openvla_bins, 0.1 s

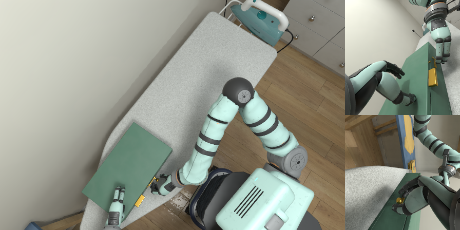R -52 251 961, -46 -11 88, -57 80 -19, 28, tips 13 19 105, 18 60 106, 3 60 105. L -177 296 894, 1 -17 99, 1 99 17, 53, tips 13 -7 104, 18 -73 105, 4 -73 105. Base. Camera 1921, -1 -25 -97

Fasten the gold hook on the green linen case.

128 128 128 128 128 128 89 128 128 128 128 128 128 128 128 128 128 128 128 128 128 128 174 128 129 129 128 128 128 128 128 128 128 128 128
